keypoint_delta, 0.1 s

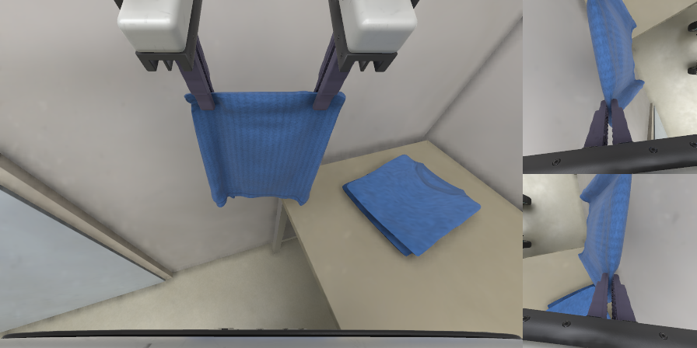R 102 168 308, 0 93 38, 0 -38 93, 8. L -93 168 308, 0 93 37, 0 37 -93, 7. Base. Head 0 50. Camera 1369, 0 77 64, 100 0 0

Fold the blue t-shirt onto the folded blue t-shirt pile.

R501500500500498504500502496 L500500500500498504500501495 B500500431
